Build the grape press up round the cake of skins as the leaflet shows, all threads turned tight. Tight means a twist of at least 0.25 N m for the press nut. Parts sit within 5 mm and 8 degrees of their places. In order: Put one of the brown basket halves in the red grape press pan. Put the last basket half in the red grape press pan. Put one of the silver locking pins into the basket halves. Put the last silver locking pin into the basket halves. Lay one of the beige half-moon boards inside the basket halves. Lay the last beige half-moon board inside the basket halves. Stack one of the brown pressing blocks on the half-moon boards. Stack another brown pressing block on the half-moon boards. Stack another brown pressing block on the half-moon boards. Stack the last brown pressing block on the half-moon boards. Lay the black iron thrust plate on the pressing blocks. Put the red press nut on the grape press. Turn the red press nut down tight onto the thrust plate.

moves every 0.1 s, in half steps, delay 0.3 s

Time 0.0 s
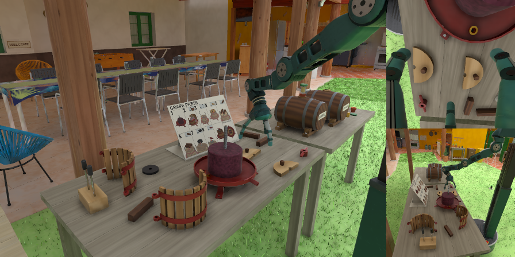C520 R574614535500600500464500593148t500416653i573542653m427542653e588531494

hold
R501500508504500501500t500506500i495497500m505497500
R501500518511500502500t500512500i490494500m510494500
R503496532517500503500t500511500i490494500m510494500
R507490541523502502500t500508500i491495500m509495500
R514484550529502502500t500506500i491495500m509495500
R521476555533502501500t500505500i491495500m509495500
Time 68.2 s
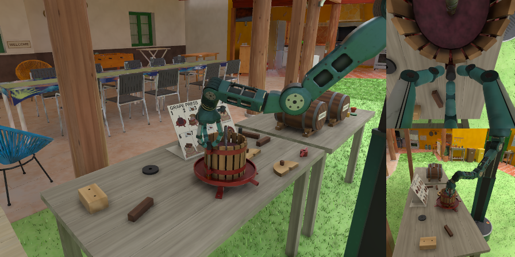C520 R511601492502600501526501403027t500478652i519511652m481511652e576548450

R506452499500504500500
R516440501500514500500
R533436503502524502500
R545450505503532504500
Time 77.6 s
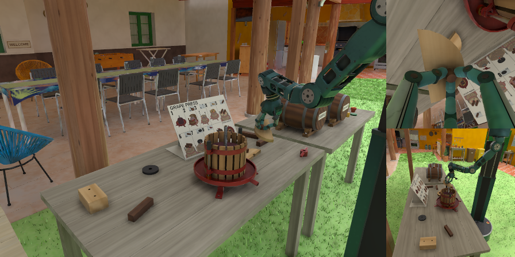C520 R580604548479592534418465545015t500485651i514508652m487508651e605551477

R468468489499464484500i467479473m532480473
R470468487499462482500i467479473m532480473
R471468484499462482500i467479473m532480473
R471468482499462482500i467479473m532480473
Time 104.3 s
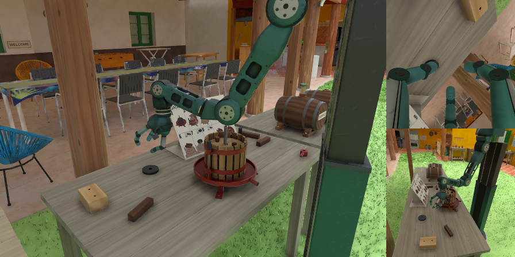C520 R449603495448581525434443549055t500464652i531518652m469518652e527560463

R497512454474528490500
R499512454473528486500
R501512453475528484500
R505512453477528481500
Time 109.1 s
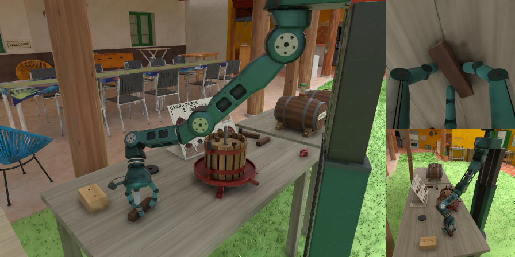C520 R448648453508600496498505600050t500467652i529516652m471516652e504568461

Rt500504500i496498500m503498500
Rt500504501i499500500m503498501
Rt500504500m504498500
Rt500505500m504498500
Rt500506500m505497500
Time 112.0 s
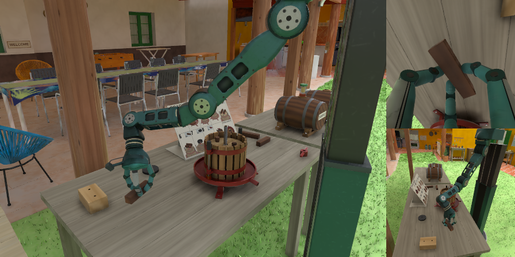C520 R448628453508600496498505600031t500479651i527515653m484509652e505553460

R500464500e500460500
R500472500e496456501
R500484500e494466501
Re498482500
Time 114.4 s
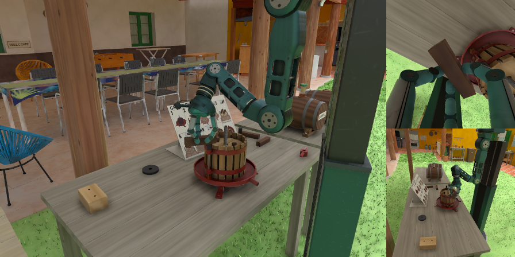C520 R505588473498600495574505567030t500479651i527515653m484509652e562562449

R526452538502538510500
R521450545502538510500
R517450558500538510500
R515452570500538510500
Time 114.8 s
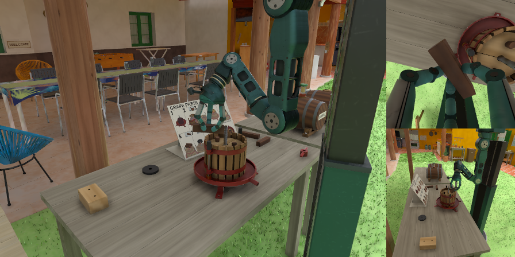C520 R512579480490599497589511544030t500479651i527515653m484509652e564562446

R519458580499540508500
R525464583499540506500
R535478583498540502500
R547492582497538496500
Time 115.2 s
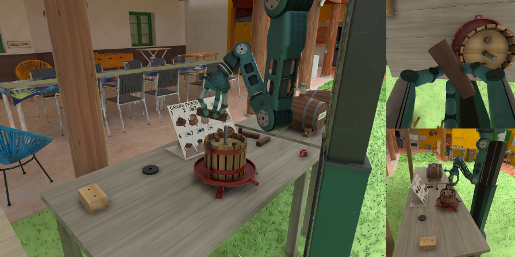C520 R515569492482598501597518518030t500479651i527515653m484509652e561562451

R553516569494534491500
R557536552490528487500
R555558528487518484500
R550568508487510482500
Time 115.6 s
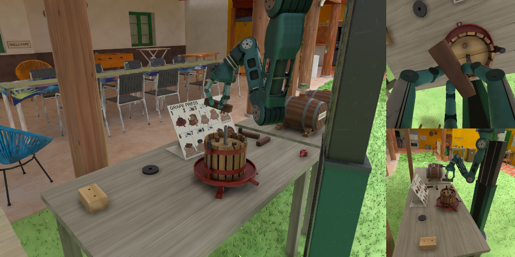C520 R523565509482598504598519491030t500479651i527515653m484509652e559561461

R535576501490506485500
R519580505495508493500
R509578509497506496500
R505572507500504498500
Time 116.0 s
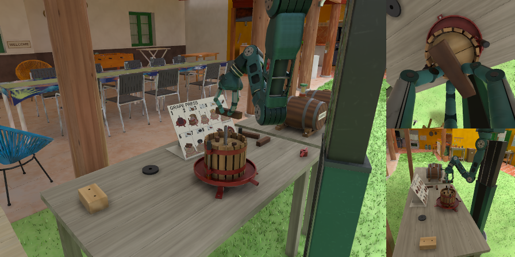C520 R534577514492600496597507478030t500479651i527515653m484509652e561561461

R501560506502502500500
R500548502
R500528500
hold
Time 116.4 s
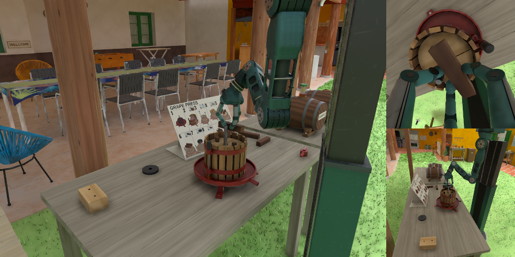C520 R536593516494600494596504474030t500479651i527515653m484509652e562562455

hold
hold
R498512498504502497500
R497522496507504495500
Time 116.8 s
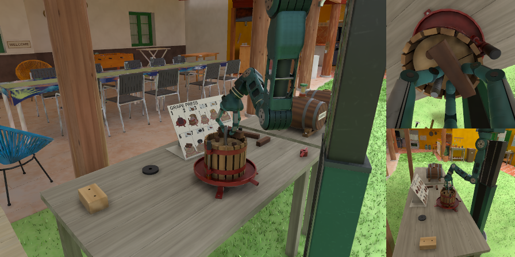C520 R536598516494600495596504474030t500479651i527515653m484509652e562562452

R497532494507504495500
R499532496
R500528498502500500500
R500518500
R500510500
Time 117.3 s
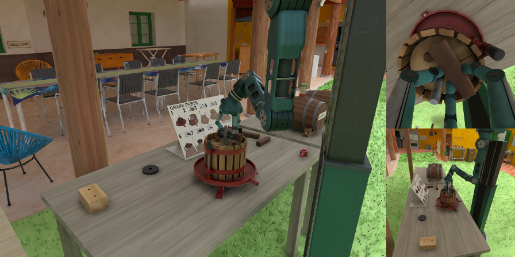C520 R536602516497600499596503472030t500479651i527515653m484509652e562562448

hold
R500500500
hold
Rm505497498
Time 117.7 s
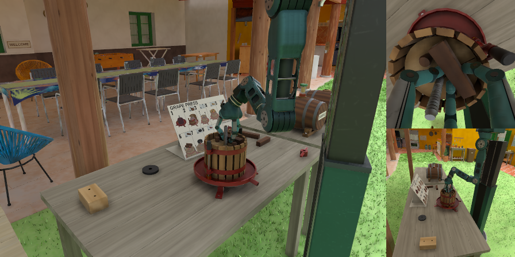C520 R536606515497600499596503472030t500479651i527515653m484509652e563562447

Rt500499500i494497498m501499499
Rt500495501i497498499m495503500
Rt500492501i499499500m491505501
Rt500492501m491505501
Rt500494500m492504500
Rt500498500m496502500
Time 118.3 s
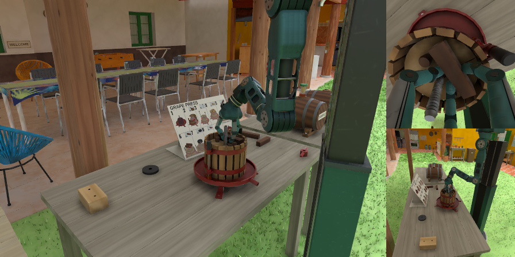C520 R536606515497600499596503472033t500477652i527515653m483510652e563562447

Rm497502500
Rt500499500i502501499m496502500
R502498500i502501500
R502496502m496503501
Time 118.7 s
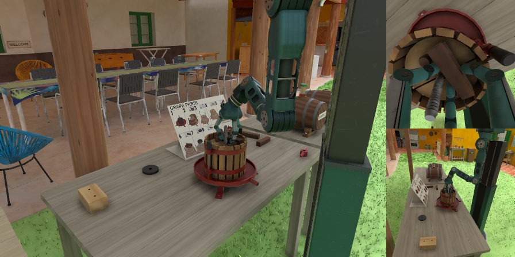C520 R536606515497600499596503472044t500469652i526515653m474515652e563562447

R502492502
R500488500m497502501
Rm499501501
R500496500m501499500
Rm502499500
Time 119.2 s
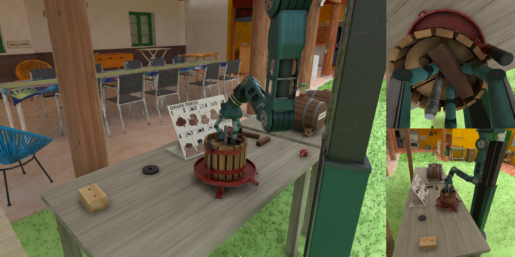C520 R536605516497600499596503472048t500468652i528516653m471517652e563562447

hold
R500498500
R500490500m501499500
R500478500
R500466500
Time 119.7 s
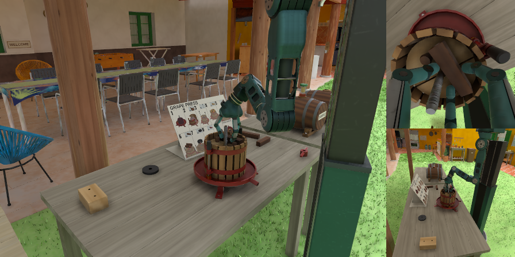C520 R536604516497600499596503472048t500468652i528516653m471517653e563562447

R498452500
R494432501
R488416502500498498500t500497500i502501500m498501500
R477414506499494496500t500496500i503502500m497502500
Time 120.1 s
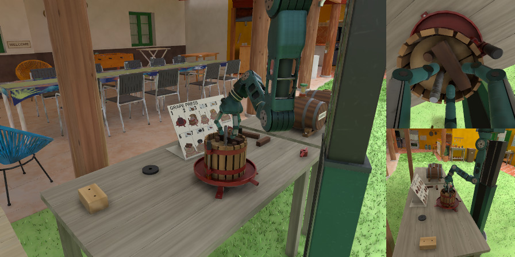C520 R536599515497600500596503472047t500468652i528516653m472516653e562562448

R467422507499490494500
R463444508499490494500
R469470507499492496500
R480488503
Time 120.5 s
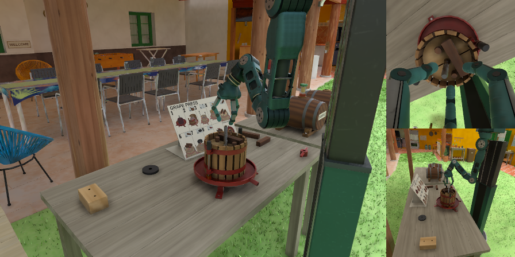C520 R534585516498600500596502473051t500466652i529517653m471517653e561562456

hold
hold
hold
hold
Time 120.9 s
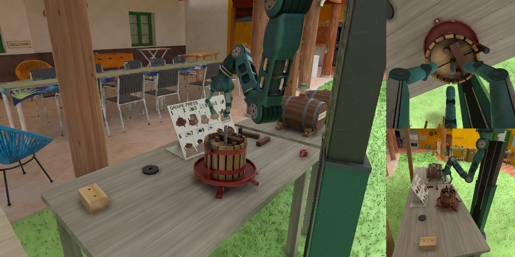C520 R527577517501600500598499479055t500464652i531518653m469518653e558561465

hold
hold
hold
hold
B497500500
